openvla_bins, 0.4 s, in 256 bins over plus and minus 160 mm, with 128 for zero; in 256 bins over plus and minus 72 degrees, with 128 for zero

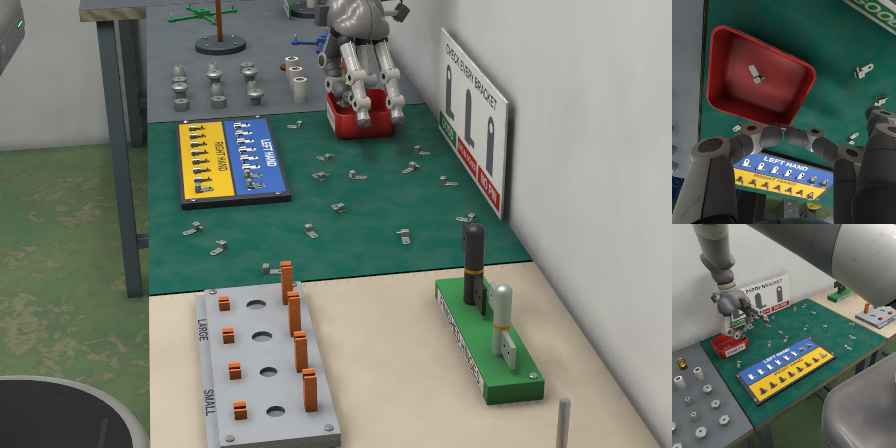R 15 -199 1789, -9 93 37, 48 36 -80, 1, tips 0 -14 158, 30 110 168, 0 10 161, -30 111 167. Camera 1446, -2 -90 -43

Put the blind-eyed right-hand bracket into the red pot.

139 115 158 127 117 124 0 128 128 128 128 128 128 128 128 128 128 128 128
